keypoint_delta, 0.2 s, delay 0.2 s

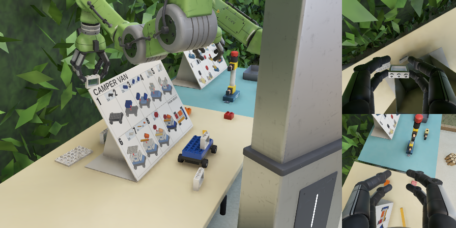R 147 369 1406, 10 82 56, 98 0 -18, 32, tips 18 -24 147, 18 24 147, -18 24 147, -18 -24 146. L -269 390 1209, -11 99 12, 82 2 57, 36, tips 18 26 146, 18 -26 146, -18 -29 147, -18 29 147. Base. Camera 629, 0 40 92, 100 0 0

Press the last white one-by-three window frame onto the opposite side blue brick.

R500500500t500500500i500500500m500500499r500500500 L557420480492499511493499495t500500500i500500500m500516496r500484496
